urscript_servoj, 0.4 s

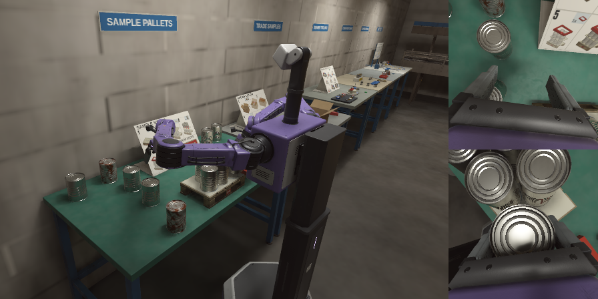R joints 105 47 70 139 -88 -61 -131, 350 -25 168, 20 42 -89, 90 -43 0, 90. L joints 104 65 73 106 -83 -74 -116, 586 306 189, 45 -2 -89, -2 -100 1, 94. Torso joints 728. Base. Camera -500 1041 847, 59 -68 -42, -73 -68 6
servoj([1.8352, 0.8182, 1.2245, 2.4347, -1.5424, -1.0689, -2.2798]) # right
rq_move(12) # right
servoj([1.8087, 1.1387, 1.2680, 1.8445, -1.4531, -1.2924, -2.0238]) # left
rq_move(0) # left
set_torso([0.728])
set_base([0.000, 0.000, 0.0000])

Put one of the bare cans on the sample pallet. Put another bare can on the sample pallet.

servoj([1.8403, 0.8198, 1.2277, 2.4365, -1.5345, -1.0709, -2.2806]) # right
rq_move(39) # right
servoj([1.7618, 1.0354, 1.2173, 1.5632, -1.4921, -1.2302, -1.9423]) # left
set_base([0.000, 0.000, -0.0002])
